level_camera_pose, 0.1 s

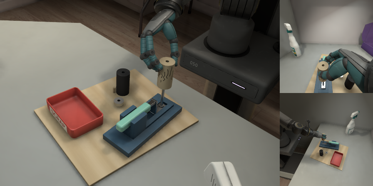R 74 353 514, 32 73 -61, -88 0 -47, 26, tips 13 20 104, 20 59 105, 6 58 105. Camera 1259, 4 65 76, 100 -6 0
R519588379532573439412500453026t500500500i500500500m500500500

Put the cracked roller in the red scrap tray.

R519584379532573439412500453011t501511498i500496499m500495498
